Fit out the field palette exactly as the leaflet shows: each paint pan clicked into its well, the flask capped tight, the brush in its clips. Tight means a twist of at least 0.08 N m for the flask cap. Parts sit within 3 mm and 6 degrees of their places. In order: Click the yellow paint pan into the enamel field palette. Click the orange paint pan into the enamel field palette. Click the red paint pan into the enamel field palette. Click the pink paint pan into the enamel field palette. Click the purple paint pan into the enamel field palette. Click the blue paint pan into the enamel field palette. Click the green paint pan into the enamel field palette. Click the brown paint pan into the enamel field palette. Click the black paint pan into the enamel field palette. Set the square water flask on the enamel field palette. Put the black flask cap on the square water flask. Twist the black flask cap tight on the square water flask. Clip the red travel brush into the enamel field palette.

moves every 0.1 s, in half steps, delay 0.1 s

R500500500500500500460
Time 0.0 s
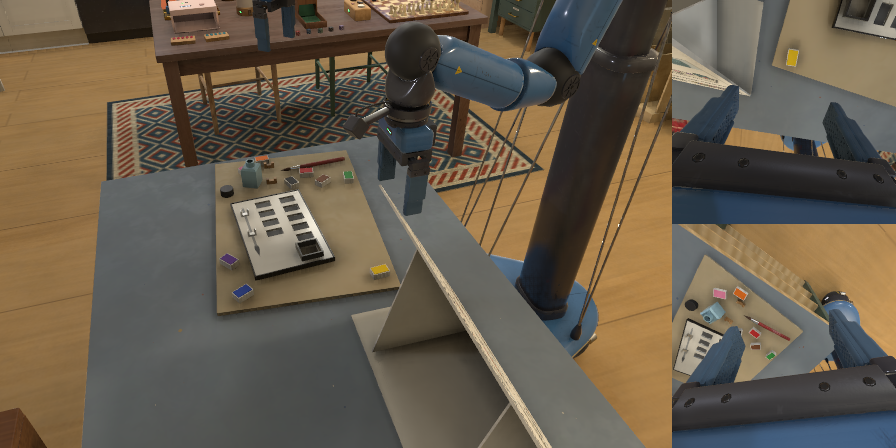C539 R462608553499600500545500589094e535574573 L525626425498600499466500594094e590593467

R504502491501512503460 L505496503498500504500
R513506477502530505460 L510492507493500510500
R519510465500548509500 L517488510487500518500
R523512456499560513460 L525484514485500524500
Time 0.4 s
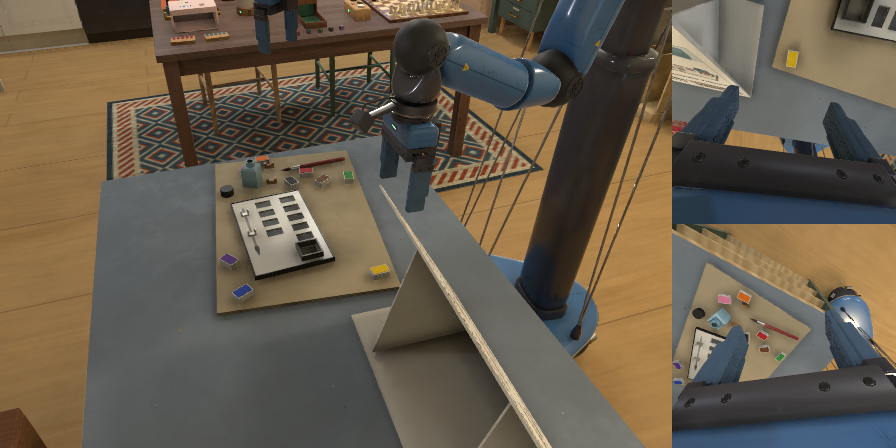C539 R463609550497600501559501581079e537575572 L526625426492600495466502594094e592594468

R526512453499566513463 L527482517484500525500
R527514451499568513500 L527482517483500527500
R525516450496568514500 L525482516483500527500
R523516451493568514500 L525482516484500525500
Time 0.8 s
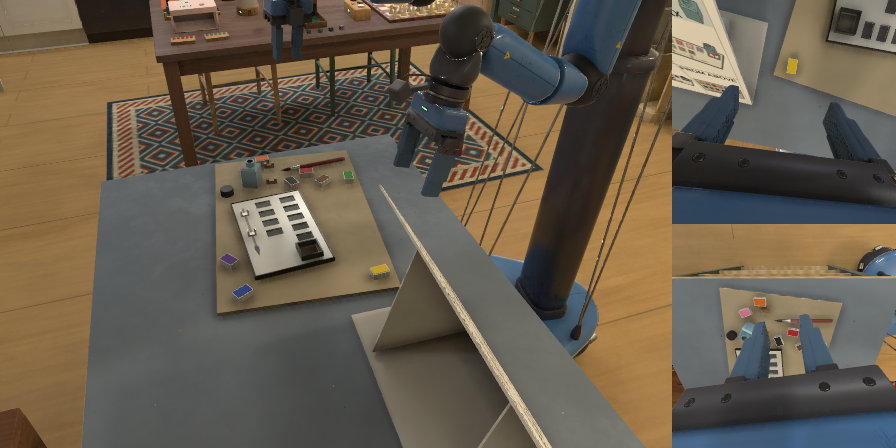C539 R469612539488599504590510542034e544579568 L532621430473595482465507593094e607599478

R523514451491566514500 L522484515487500523500
R523514451491566515500 L516486512490500517500
R522512457491558514500 L510490507493500510500
R517510464492546512500
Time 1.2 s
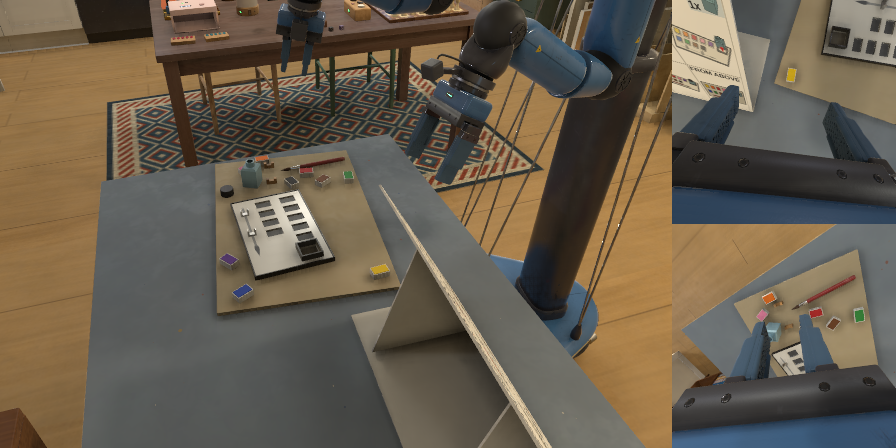C539 R474616528479598506597522492034e551583564 L536617433459587474464511593094e621599487

R511506476494530508500
R504504491
hold
hold
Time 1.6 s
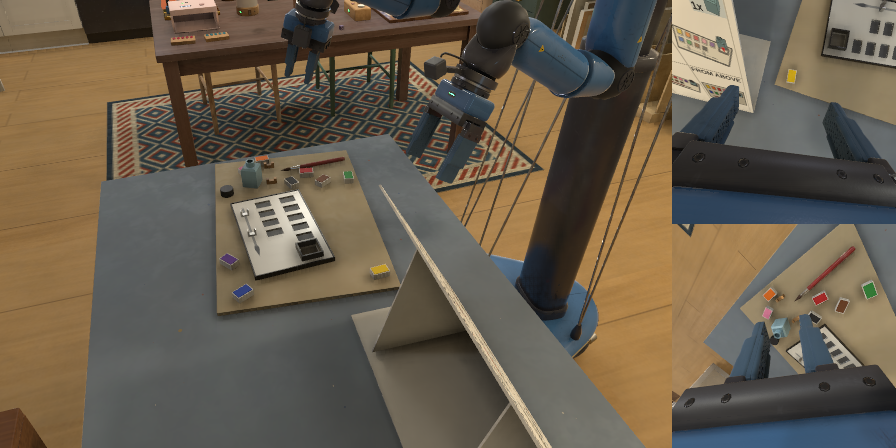C539 R476617524475597507593526474034e554584562 L536617432458587473463511592094e622599487

hold
hold
B500501501
B502505510
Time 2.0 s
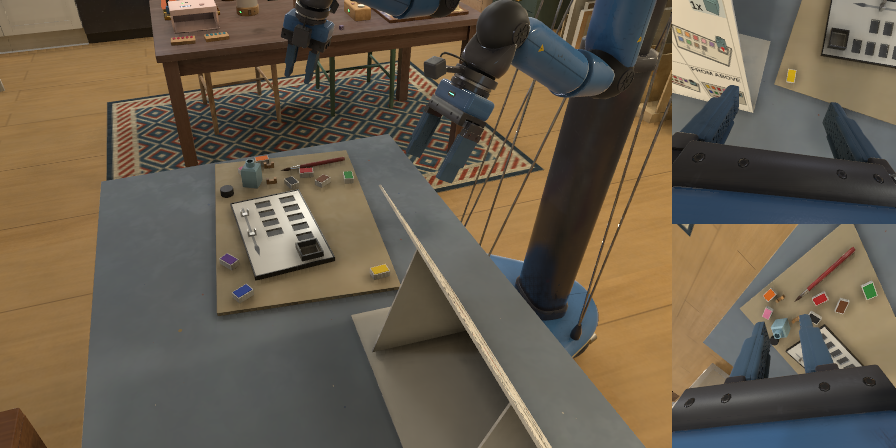C539 R476617524475597507593526474034e554584562 L536617433458587473463511592094e622599487

B506511525
B510519541
B512525553
B513529561
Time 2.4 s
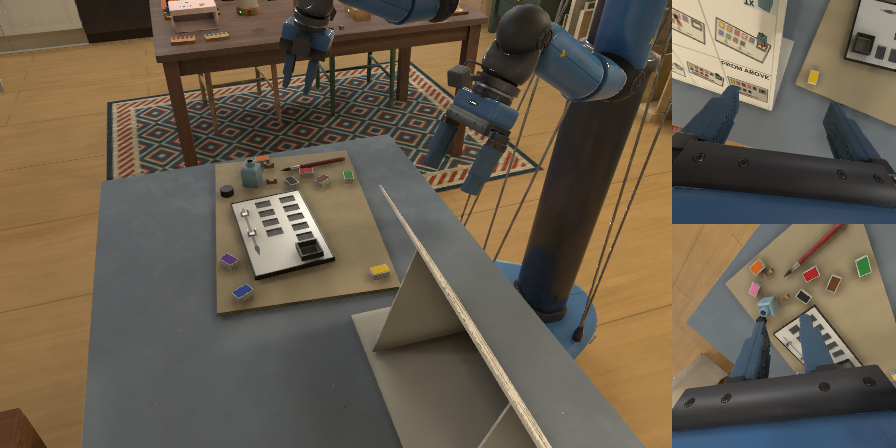C539 R476617509475597505595526481034e551584552 L543616423460587470457511589094e625599482

L503504492 B514531565
B514531565
B513527560
B510522550
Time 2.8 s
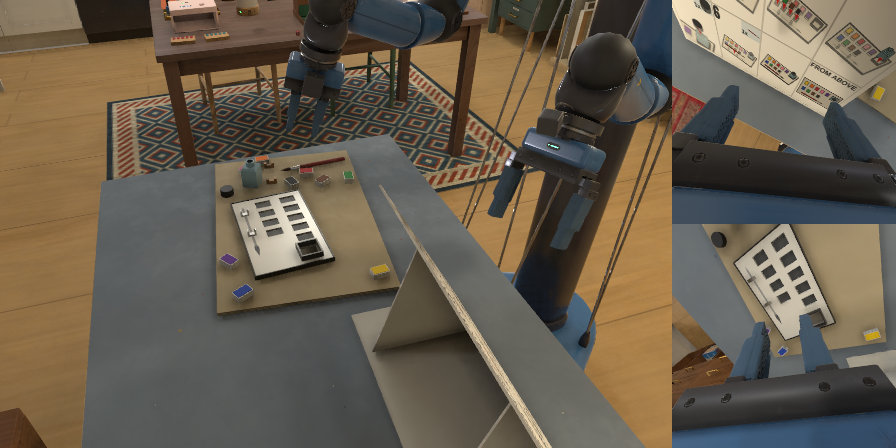C539 R484617459474597500597526503034e548584522 L568618389468587463438510578094e634599468

B508516536
B505509521
hold
hold
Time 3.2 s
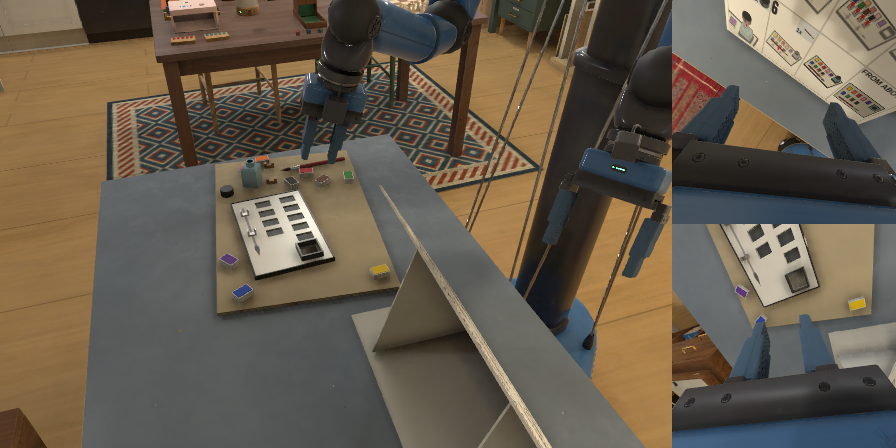C539 R491617439474597498596526512034e549584505 L582618377471587460431510572094e640599462

hold
hold
hold
hold
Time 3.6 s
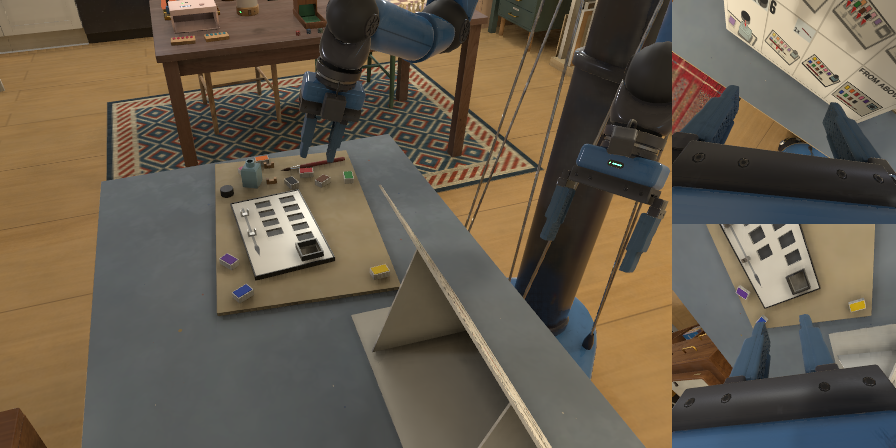C539 R490617441475597497596526511034e549584505 L581617379471587459431511572094e640599462

R500502497 L500504497
R499512501e500512500 L500512500e500512500
R500524503e500528500 L500524503e500528500
R500538503e500538500 L500536503e500538500
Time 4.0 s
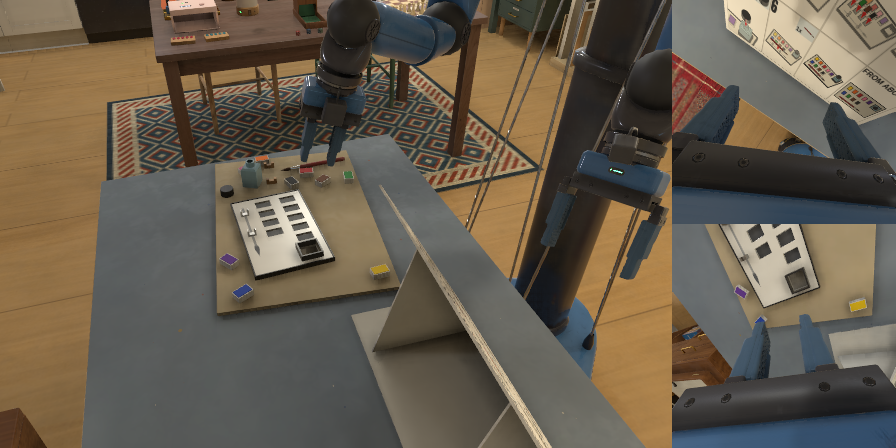C539 R491619440474597497596526512034e549585505 L581620378471587460431511572094e640600462

R500546500e501542501 L500546500e503540503
R501550499e501542501 L500550500e503540503
R501544499e501540501 L500544500e501540501
R500538500e500540500 L500538500e500540500
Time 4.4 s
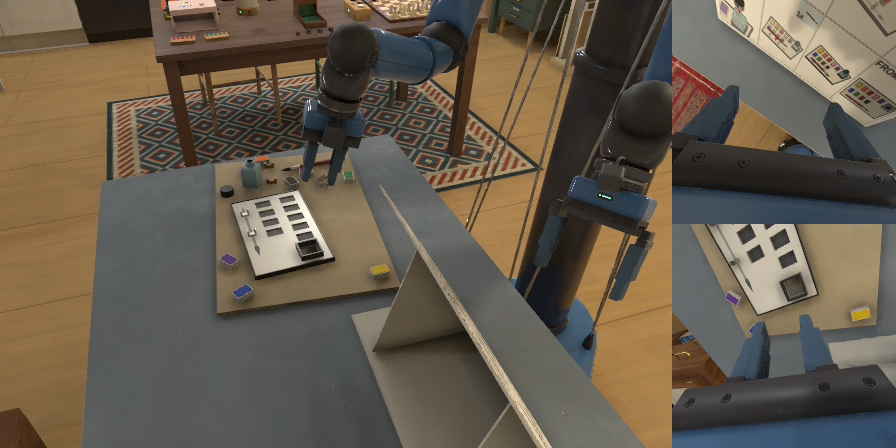C539 R491628440475597497596526511034e549594505 L581629379471587460431511572094e641609462

R499540501e500540500 L500540500e500540500
R499540501e500540500 L500538500e500540500
R500536500e500540500 L500536500e499540499
R500536500e500540500 L500538500e499540499
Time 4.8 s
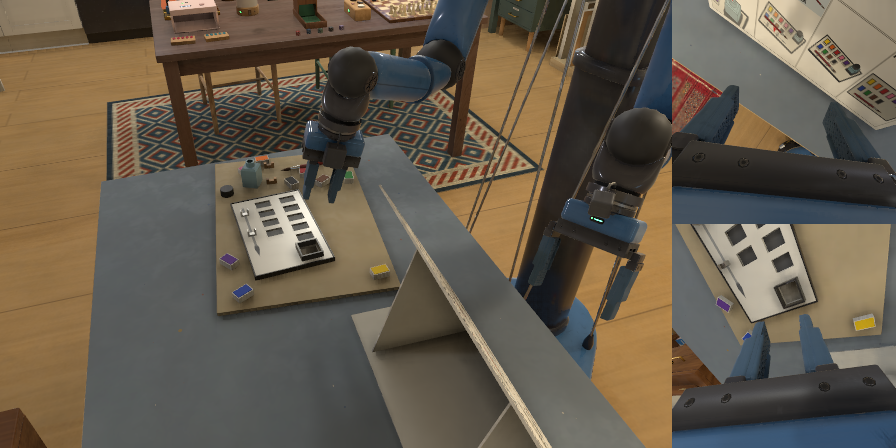C539 R491639440474597497596526511034e549603505 L581639378471587459431511572094e641618462

R501538499e500540500 L500540500e500540500
R500538500e500540500 L500538500e500540500
R500534500e499538499 L501532501e499540499
R500522500e497534497 L501522501e496538496
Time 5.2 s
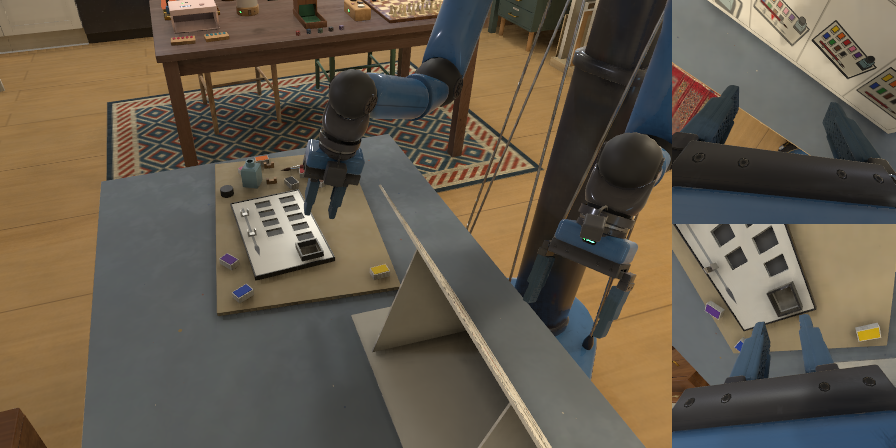C539 R491647440474597497596526512034e549612505 L581648378471587460431511572094e641627462

R500510500 L500510500
hold
R501500501
hold
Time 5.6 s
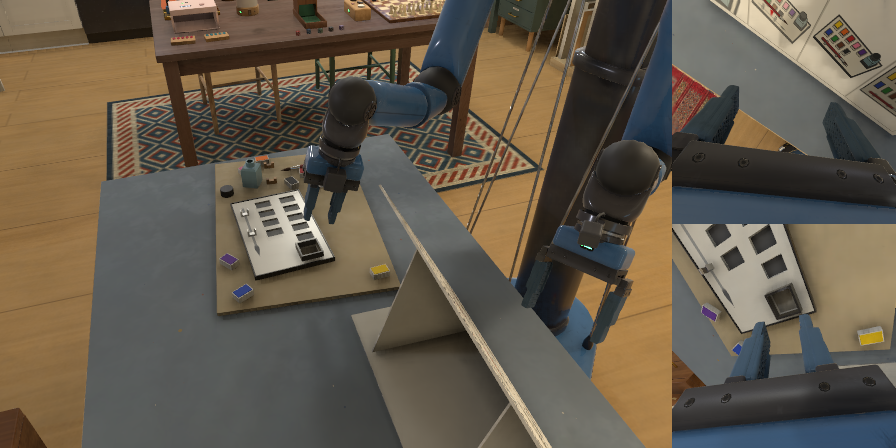C539 R490649440474597497596526511034e549616505 L581649378471587459431511572094e640632462

hold
E499500
E483497
E455492
E425487
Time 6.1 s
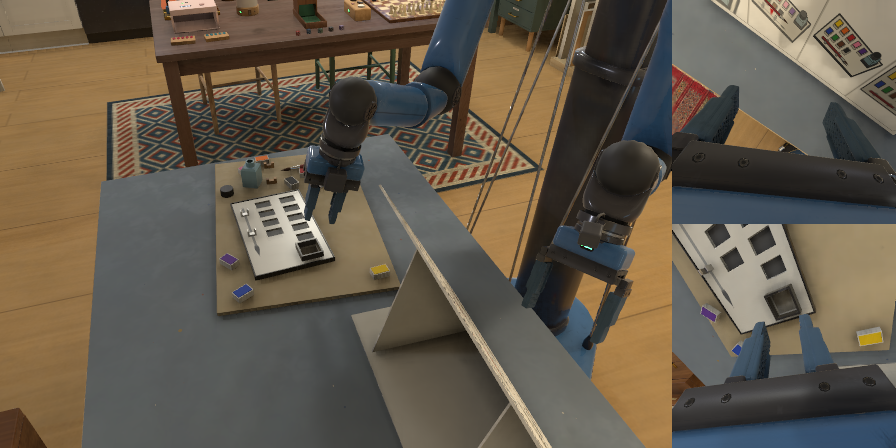C539 R491649440474597497596526511034e549616505 L581650378471587460431511572094e640632462

E408484
E412485
E438489
hold
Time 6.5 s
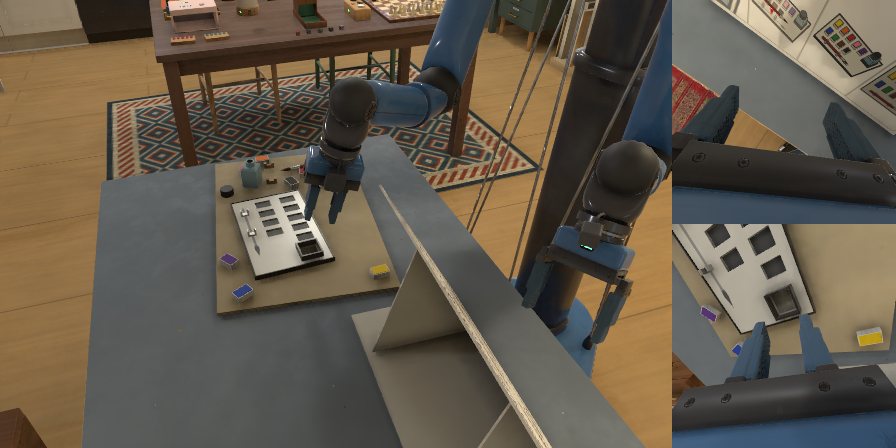C539 R491649440474597497596526511034e549616505 L581650378471587460431511572094e640632462

hold
hold
hold
hold
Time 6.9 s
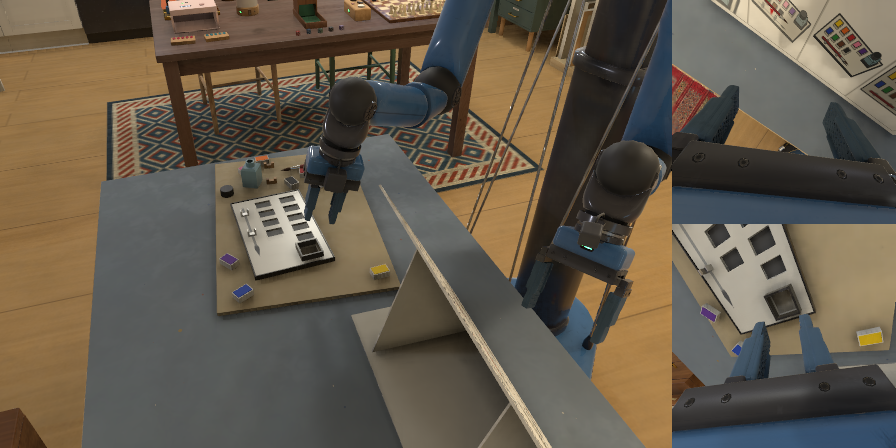C539 R491649440474597497596526511034e549616505 L581650378471587460431511572094e640632462

hold
R515504493493518502500
R531510485483538505500
R541514481478552507500
R548516479474560508500
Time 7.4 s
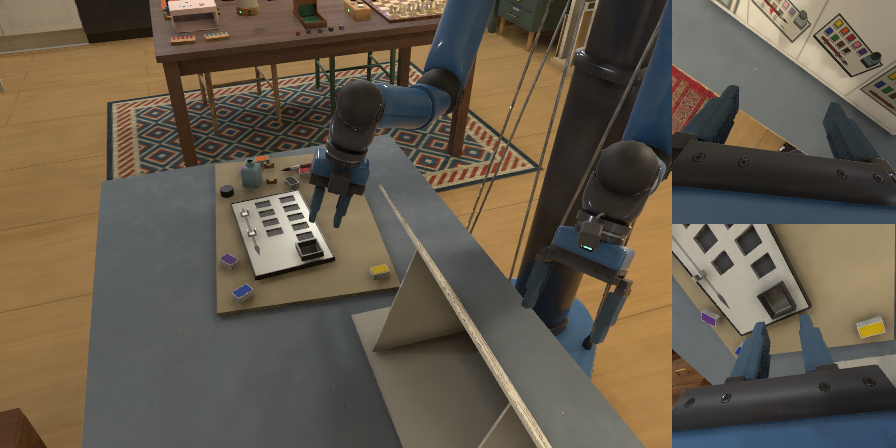C539 R493650439473596496596527501034e551618506 L581650378471587460431511572094e640632462

R551518476470562506500
R553518476466562505500
R552518478466562505500
R551518476465562502500
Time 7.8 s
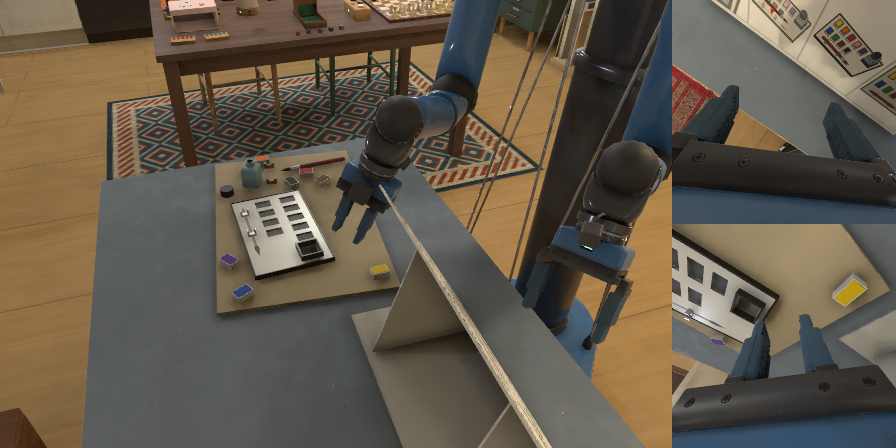C539 R505654433464593489581526447034e559622509 L581650378471587460431511572094e640632462

R551518476463560502500
R548518479464556500500
R536520483472542501500
R522522491483526500500
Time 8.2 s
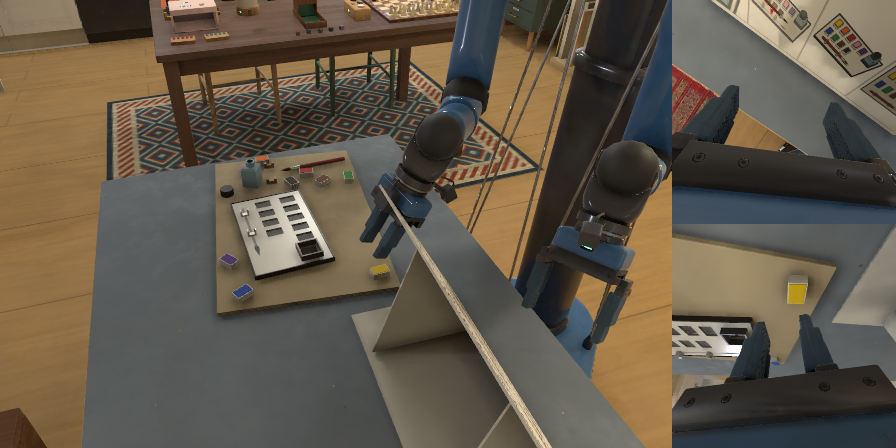C539 R516658428456588483547507412034e566624512 L581650378471587460431511572094e640632462

R510516495492512499500
R503504499
hold
hold
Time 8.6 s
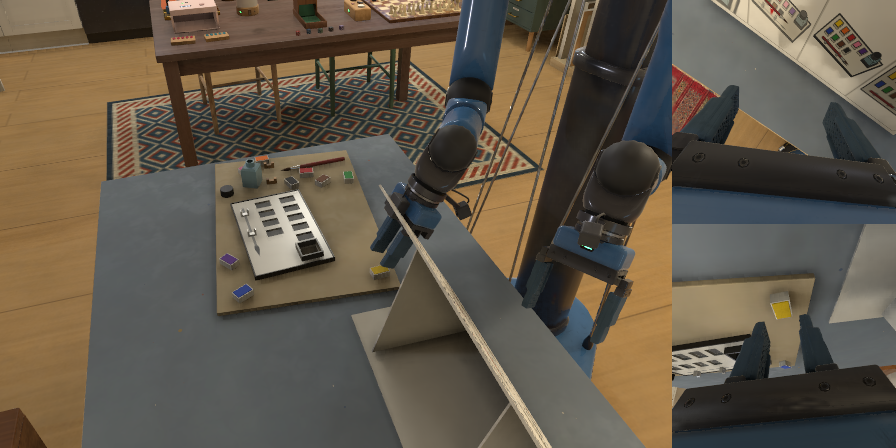C539 R519662427453587482536500407034e568625513 L581650378471587460431511572094e640632462

R492518497
R487534495
R489532496
R492522497
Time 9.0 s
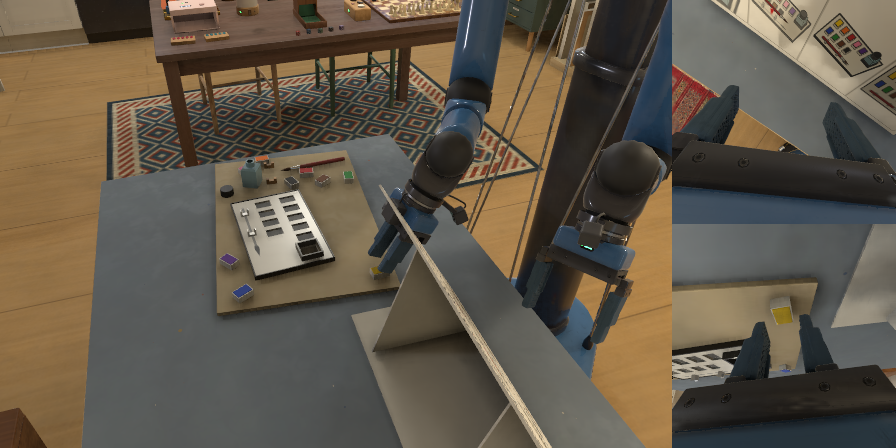C539 R518664426453587482536500407034e567624513 L581650379471587460431511572094e640632462

R496512499
hold
hold
hold
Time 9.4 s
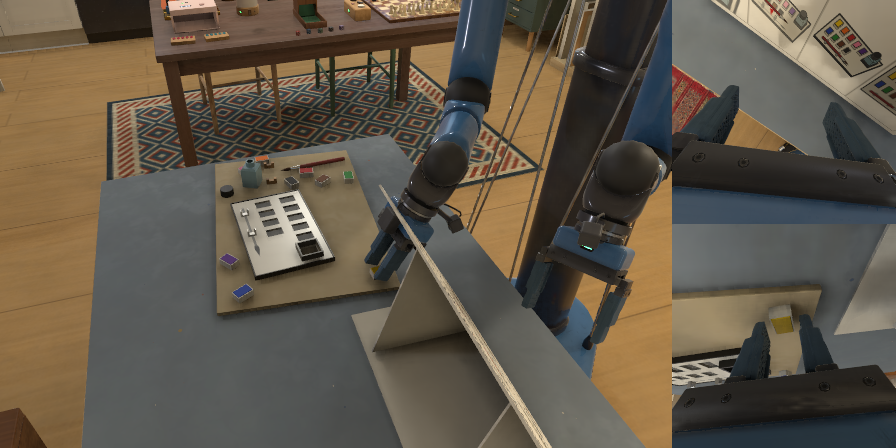C539 R516669426453587482536500407034e567624513 L581650378471587460431511572094e640632462

hold
R500500500500500500465
hold
hold
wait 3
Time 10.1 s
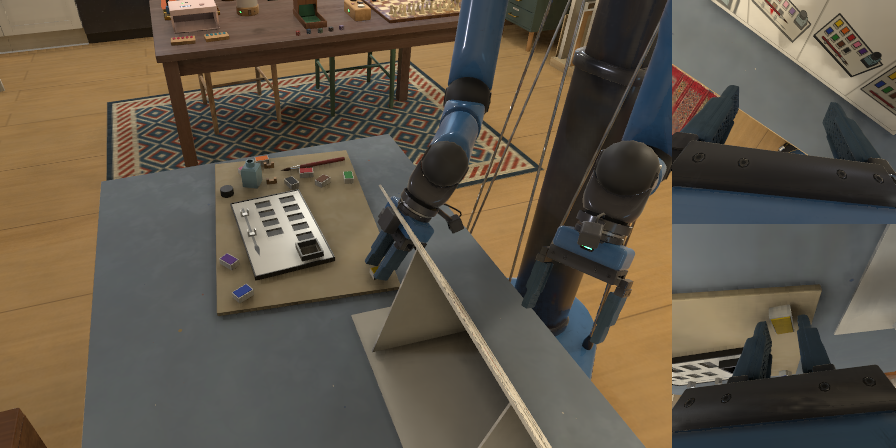C539 R517669426453587482536500407024e567624513 L581650378471587460431511572094e640632462

hold
hold
R499484502
R496460505
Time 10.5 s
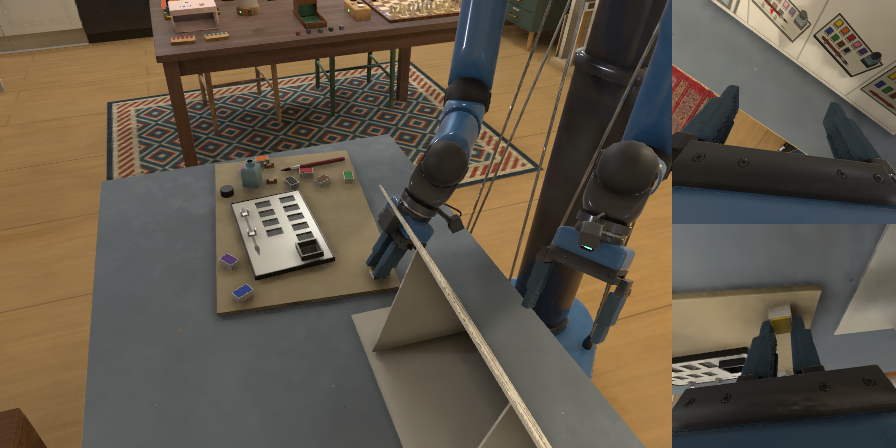C539 R517668426453587482536500407020e567624513 L581650378471587460431511572094e640632462

R479456524
R453474555
R435490576
R431498581
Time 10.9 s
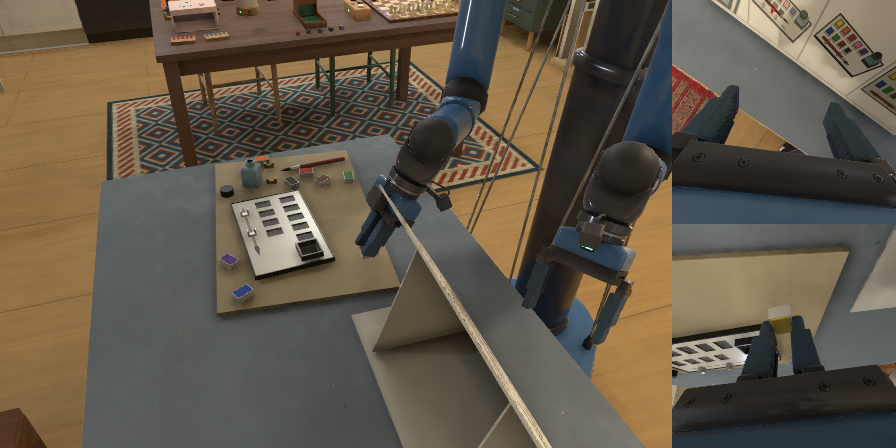C539 R511661432454587482537500407020e566626516 L581650378471587460431511572094e640632462

R431502581500502500500
R431502580
R431500580
R431500581
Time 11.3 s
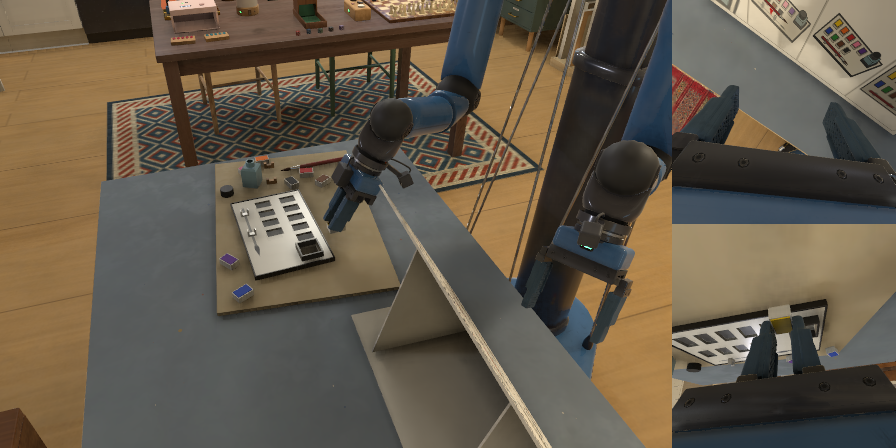C539 R494661452454587482536500407020e564628527 L581650379471587460431511572094e640632462

R431502581
R431502581
R433502580
R434500578
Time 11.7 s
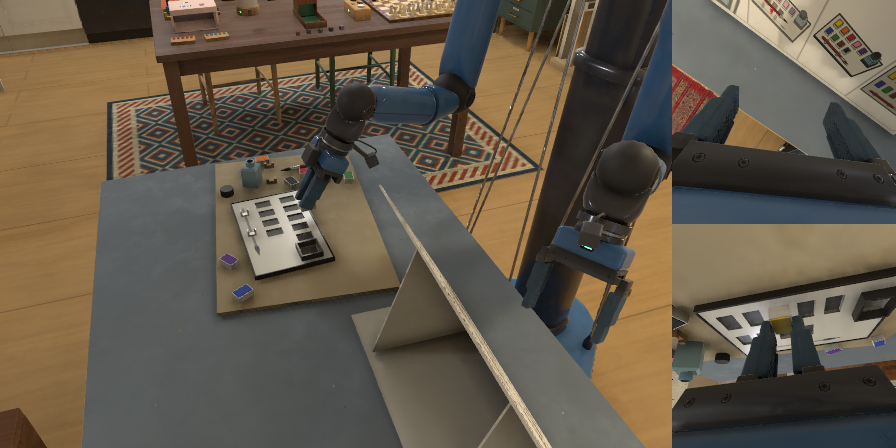C539 R480662468454587482536500407020e563630533 L581650378471587460431511572094e640632462

R445506565
R464518542
R482518521
R495508509
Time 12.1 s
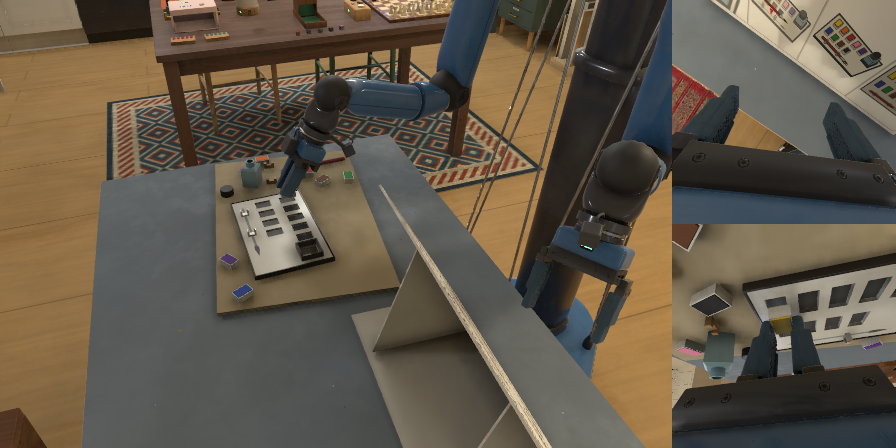C539 R468664483454587482536500407020e561630536 L581650379471587460431511572094e640632462

hold
R500498500500502500500
hold
R501500498
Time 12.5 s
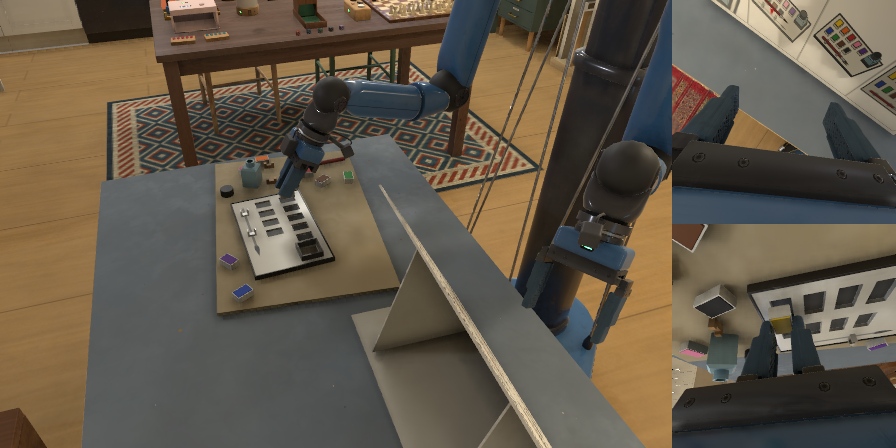C539 R468665483454587482535500406020e561630536 L581650378471587460431511572094e640632462

hold
hold
R503504499
R503508499499500502500
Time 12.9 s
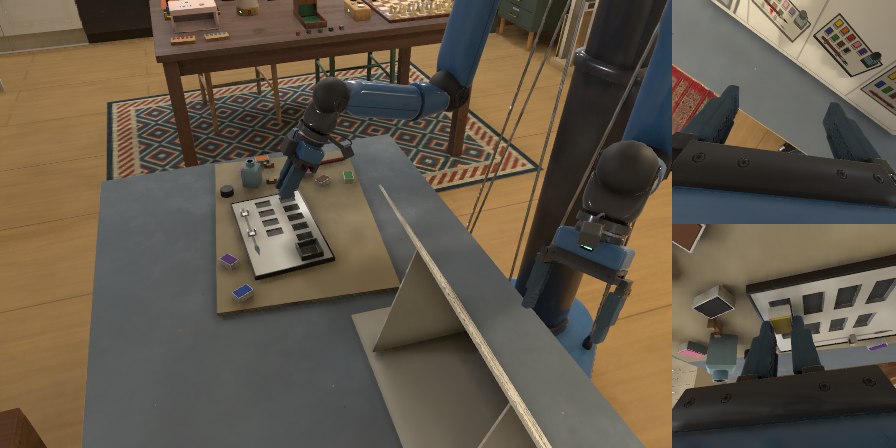C539 R468665483454587482535500406020e561630536 L581650378471587460431511572094e640632462

R501512498
R501516498
R500518500
R502522501
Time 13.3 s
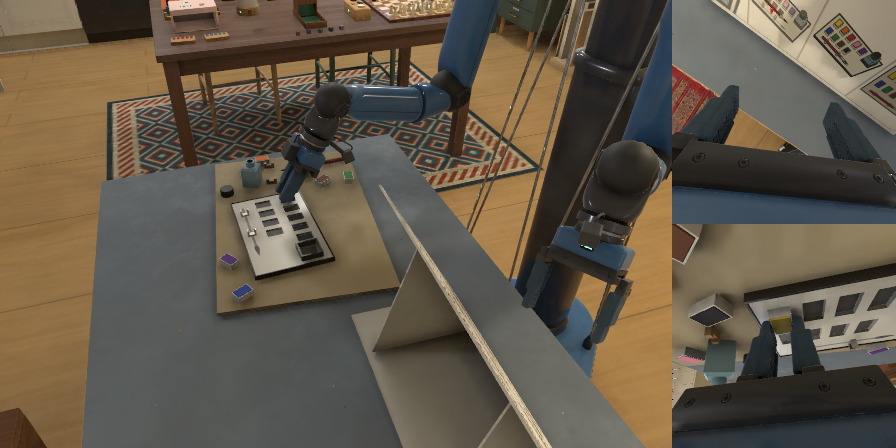C539 R468667483452586482535500406020e562630537 L581650379471587460431511572094e640632462

R502530501
R502532501
hold
R502524501
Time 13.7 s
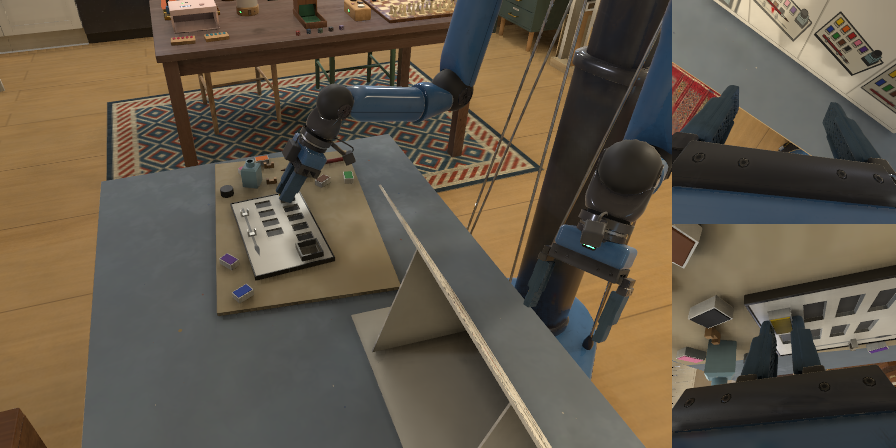C539 R468668483451585482535500406020e562630537 L582649379471587459431511572094e640631462

R502508501
R502502501
R502500501
hold
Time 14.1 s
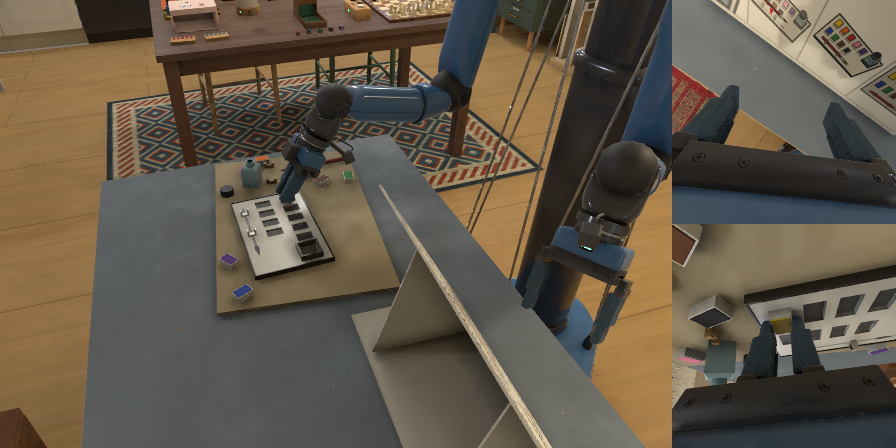C539 R468668483452586482535500406020e562630537 L581650378471587460431511572094e640632462

hold
R502500501501500498510
R500500500501500498505
hold
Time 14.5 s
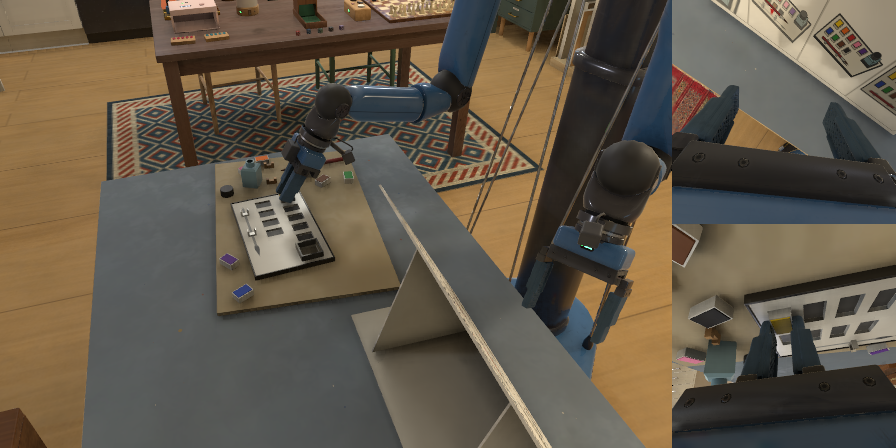C539 R468668483452586482535500406020e562630537 L581650378471587460431511572094e640632462

hold
R502486501
R500462500
R500460500
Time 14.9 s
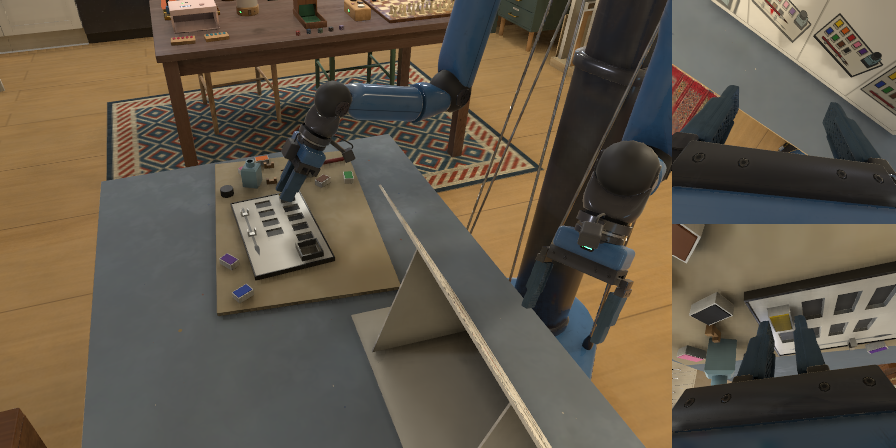C539 R468666483453586482535500406025e562630537 L581650378471587460431511572094e640632462

R500480500
hold
hold
hold
R497470509503490499521
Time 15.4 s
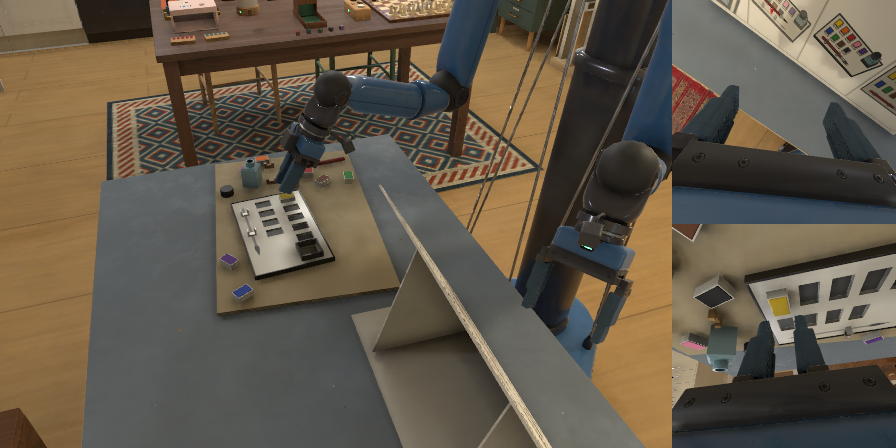C539 R468661483453586482535500406025e561630536 L581650378471587460431511572094e640632462

R492444523504478495500
R482456545508456490500
R472478562511436487500
R468492571507430487500
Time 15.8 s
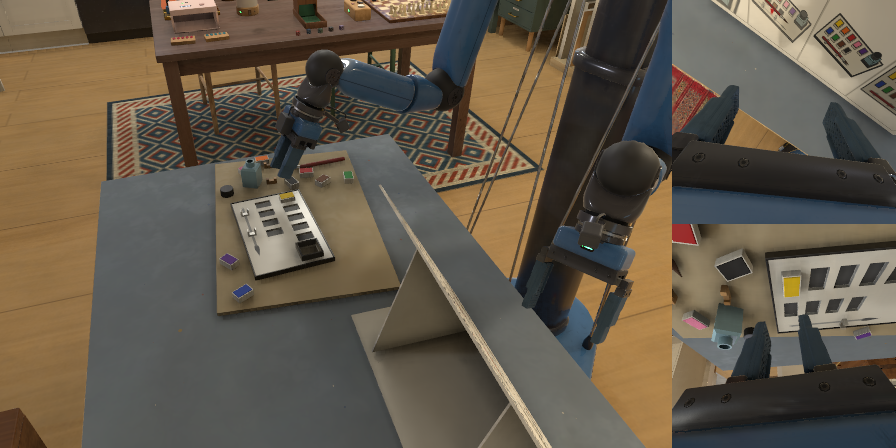C539 R466653488460589477552502415040e556629536 L581650378471587460431511572094e640632462

R468498573503428491500
R470500572500426494500
R471498570495426496500
R473498571490426499500
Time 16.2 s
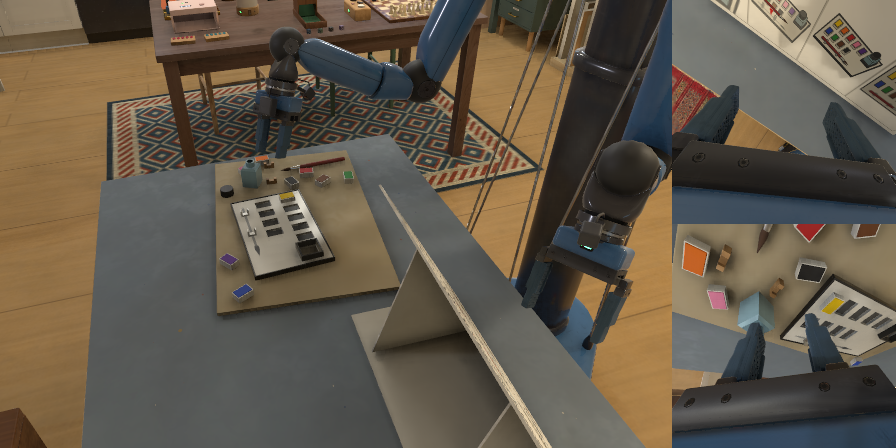C539 R459652504484592464589498455046e543625540 L581650379471587460431511572094e640632462

R470500572485428501500
R471514570482432504500
R475528563481438506500
R485538541488460504500
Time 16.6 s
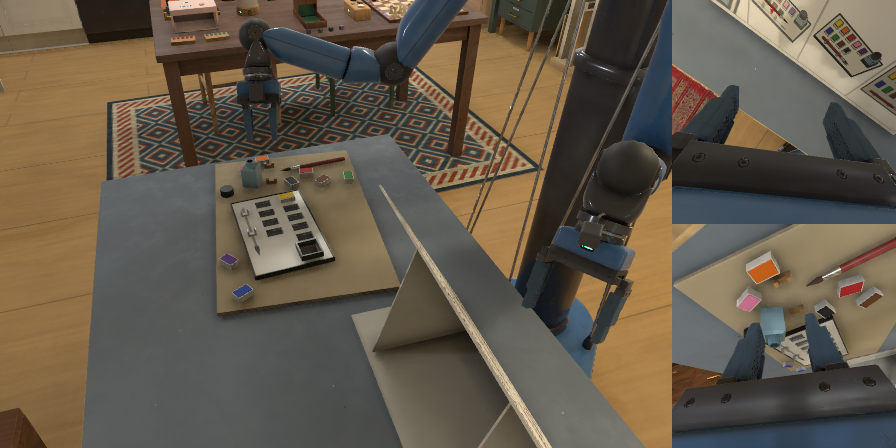C539 R453654520507587451600497509046e527617548 L581650378471587460431511572094e640632462

R494540517495484502500
R499528502
hold
hold
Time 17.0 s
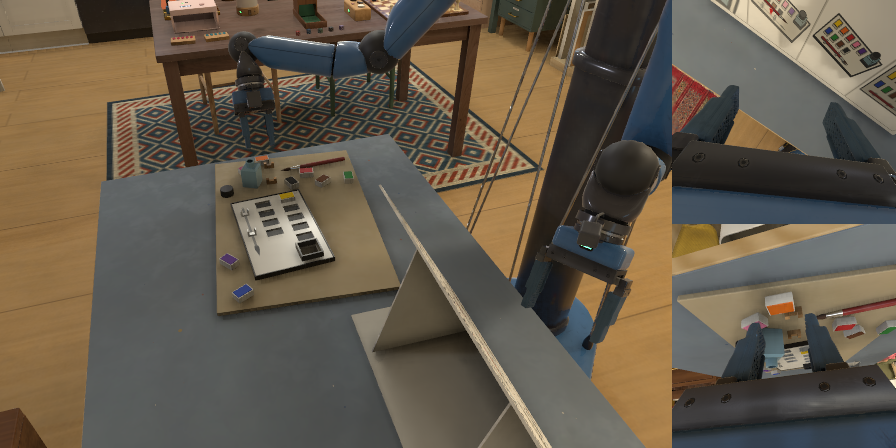C539 R451661526515583447596500528046e521612551 L581650379471587460431511572094e640632462

hold
R500518494
R503534486500498500500
R505532487
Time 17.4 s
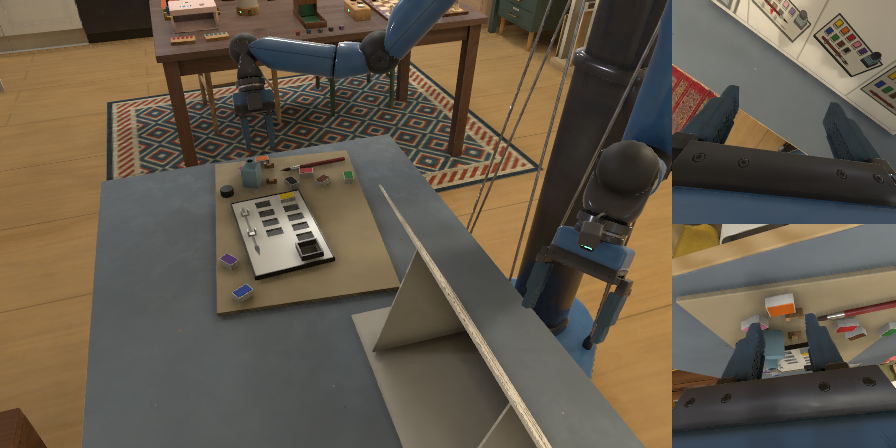C539 R451663525515584447596500527046e522613551 L581650379471587460431511572094e640632462

R501522492
R501512496
hold
hold
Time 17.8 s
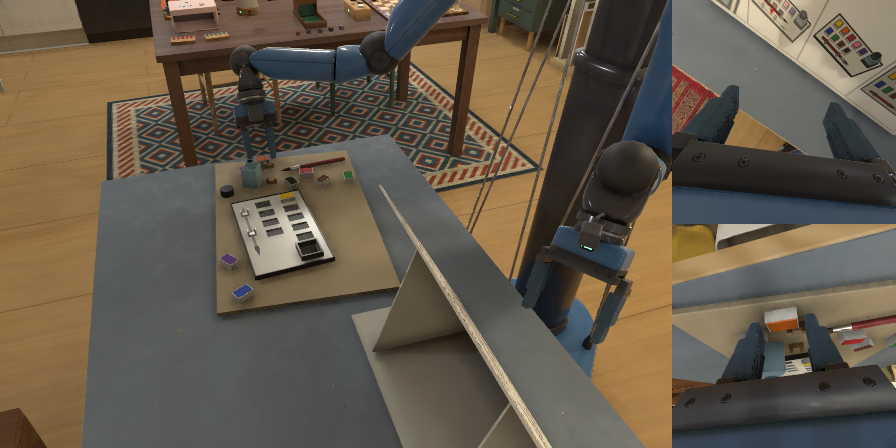C539 R451668523516584448596500528046e522613550 L581650378471587460431511572094e640632462

hold
R500498500500500500460
R500498500500500500460
R500500500500500500460
R500500500500500500460
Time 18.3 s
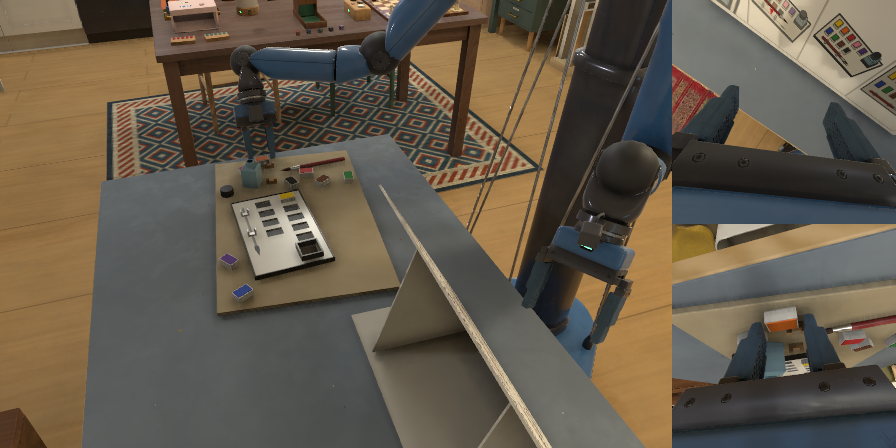C539 R451668523515584448596500528035e522613550 L581650378471587460431511572094e640632462

R500500500500500500469
hold
R501484498
R501456498
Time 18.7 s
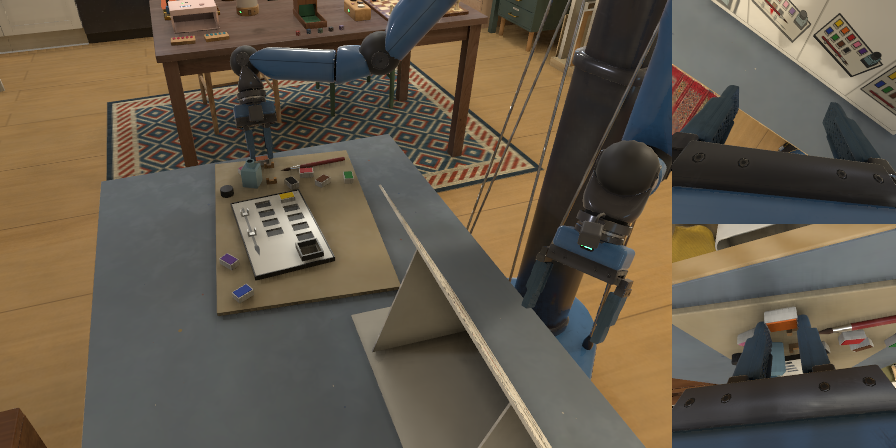C539 R451668523515584448596500528031e522613550 L581650379471587460431511572094e640632462

R509436482
R522430455500498500500
R536444430501496498500
R542472411501496498500
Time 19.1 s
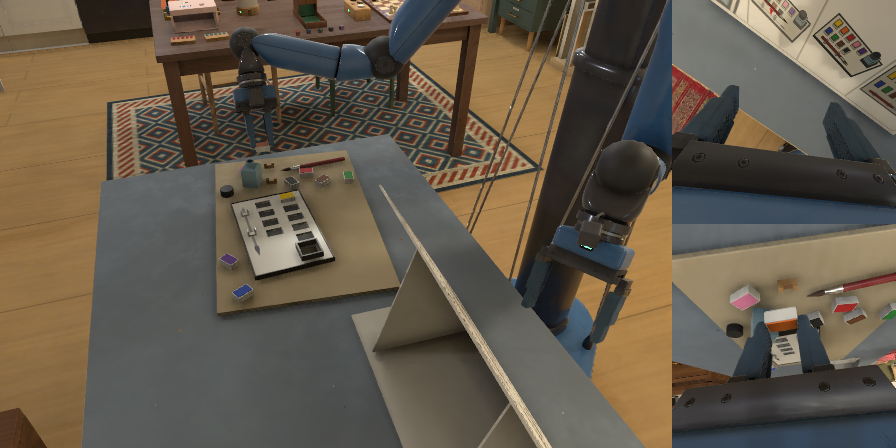C539 R453656518515584448596501529031e524615548 L581650379471587459431511572094e640632462

R546492402498494499500
R548500400498494499500
R548500400498496499500
R546500402498496499500
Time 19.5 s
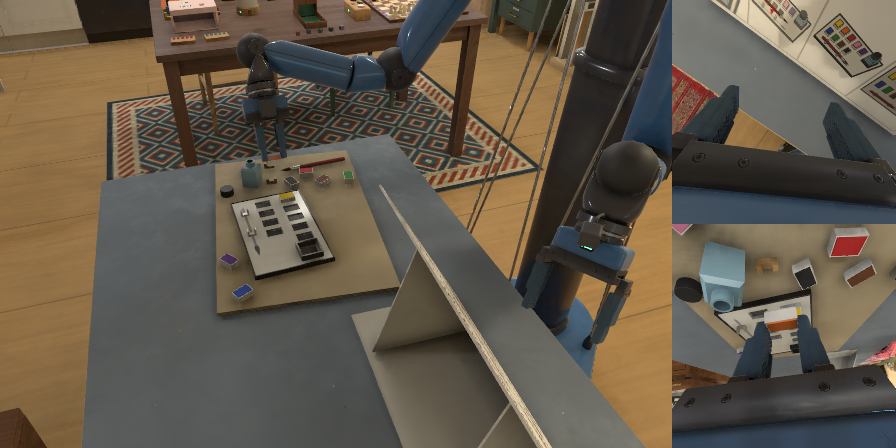C539 R464653494518584449595500533031e530618540 L581650378471587460431511572094e640632462

R545514410498496499500
R538536424500496500500
R525552447
R511552476
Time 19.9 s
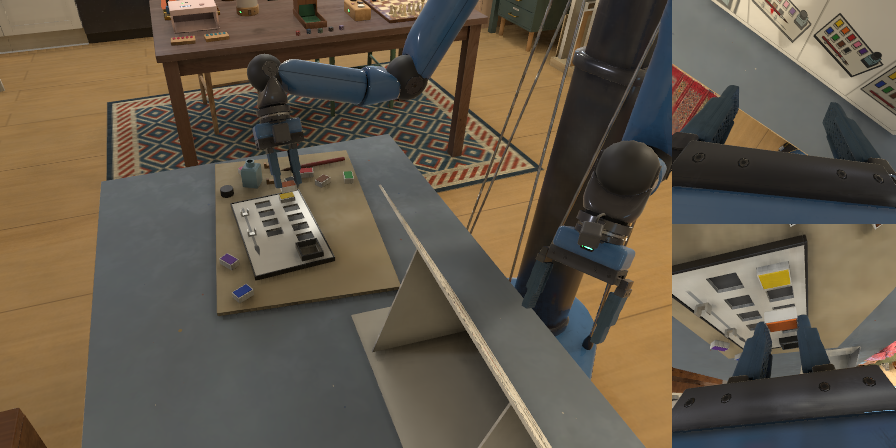C539 R473658476520584450593499536031e536620533 L581650378471587460431511572094e640632462

R501538496
hold
hold
R500498500
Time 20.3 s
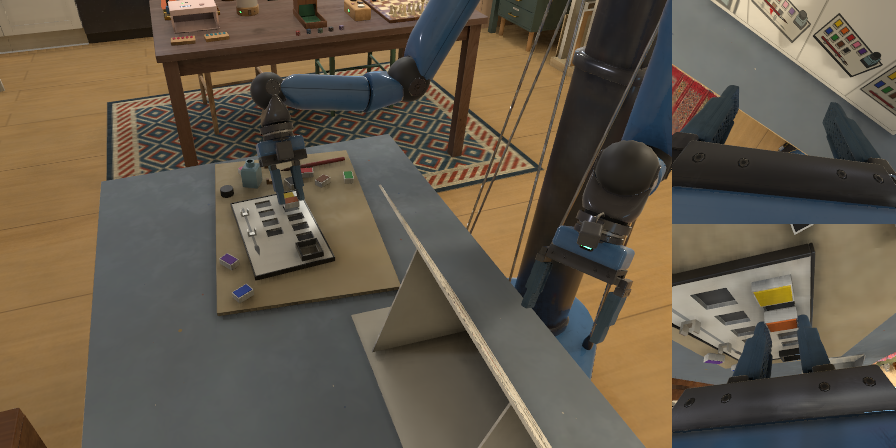C539 R474665474520584449594499535031e537621532 L581650379471587460431511572094e640632462

hold
R501502498
R501504498
R500508500499498502500
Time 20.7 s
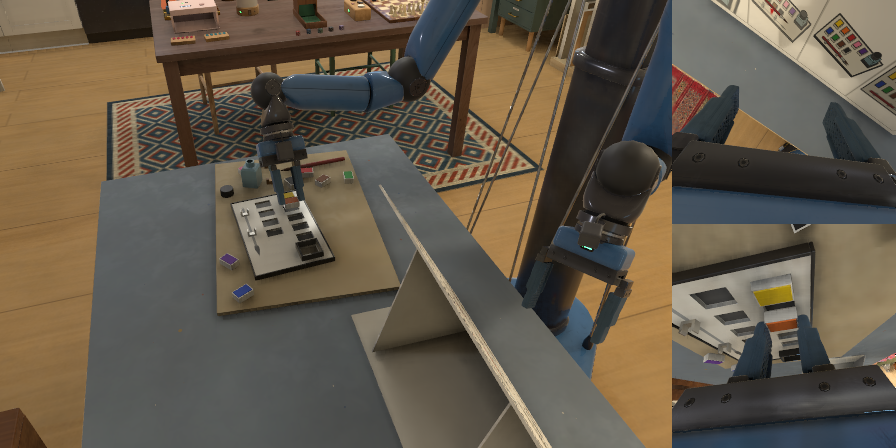C539 R474665474520584449594500535031e537621532 L581650378471587460431511572094e640632462

R500510500
R500514500
R500518500
R502522501
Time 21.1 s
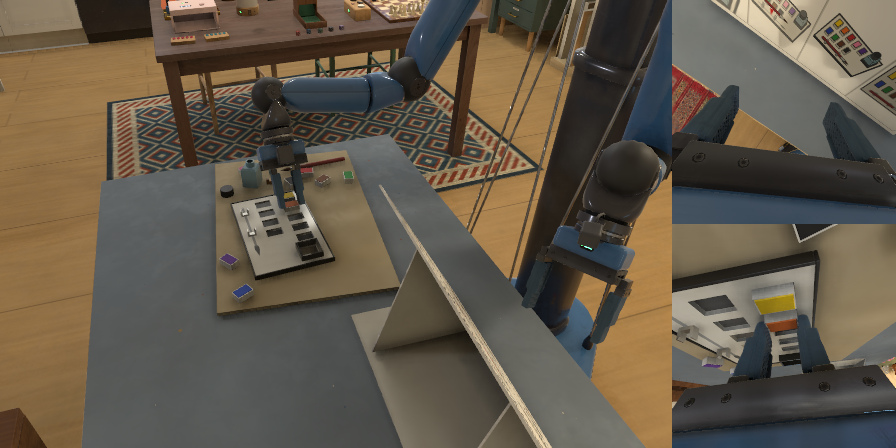C539 R474667474519584449593501536031e537621532 L581650379471587460431511572094e640632462

R502528501
R500530500
hold
R500522500
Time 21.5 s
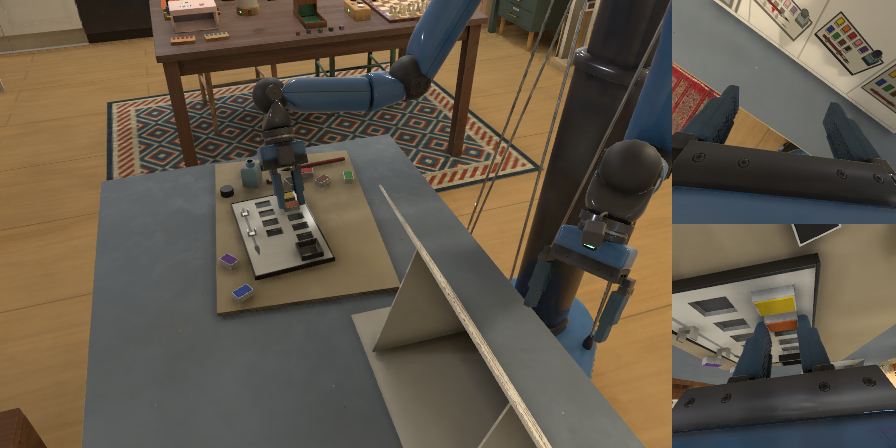C539 R474667474519583448593502536031e537621532 L582649379471587459431511572094e640631462

R500508500
R500500500
R500498500
hold
